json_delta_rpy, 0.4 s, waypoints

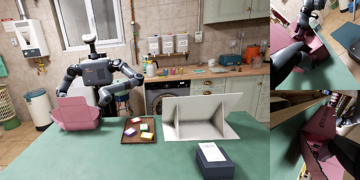R 538 -174 50, 91 -18 -37, 20 98 2, 0, tips 17 40 122, 24 57 123, 6 56 123, -14 43 56. L 519 41 23, 0 3 -100, 7 100 3, 3, tips 17 -39 122, 25 -58 124, 6 -60 122, -14 -60 120. Base. Camera 1535 335 614, -94 1 -35, 5 99 -10

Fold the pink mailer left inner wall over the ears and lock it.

{"right": {"position": {"x": 0.8, "y": -1.1, "z": -2.2}, "rotation": {"roll": 0.0, "pitch": -2.0, "yaw": -0.3}, "grip": 0.04, "thumb": {"thumb_x": -0.1, "thumb_y": -3.0, "thumb_z": 0.3}, "index": {"index_x": 0.1, "index_y": 3.9, "index_z": 0.1}, "middle": {"middle_x": 0.0, "middle_y": 3.9, "middle_z": 0.2}, "ring": {"ring_x": 0.0, "ring_y": -0.9, "ring_z": 0.0}}, "left": {"position": {"x": 0.6, "y": 1.0, "z": -4.2}, "rotation": {"roll": 0.3, "pitch": 0.2, "yaw": 0.0}, "grip": 0.00, "thumb": {"thumb_x": 5.1, "thumb_y": -30.9, "thumb_z": -16.1}, "index": {"index_x": -2.0, "index_y": 20.8, "index_z": -9.2}, "middle": {"middle_x": 0.0, "middle_y": 8.5, "middle_z": -3.8}, "ring": {"ring_x": 0.0, "ring_y": 3.9, "ring_z": -1.6}}}
